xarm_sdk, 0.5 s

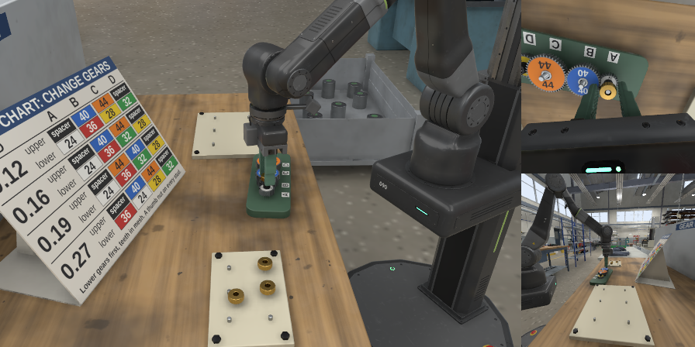R 522 -58 65, 0 0 -100, 26 97 0, 29. Camera 924 622 529, -43 -75 -50, -87 49 0
arm.set_servo_cartesian([522.4, -58.2, 65.3, -179.9, -0.1, 164.8])
arm.set_gripper_position(222)

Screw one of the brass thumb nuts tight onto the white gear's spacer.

arm.set_servo_cartesian([522.6, -58.6, 65.6, -180.0, -0.2, 232.0])
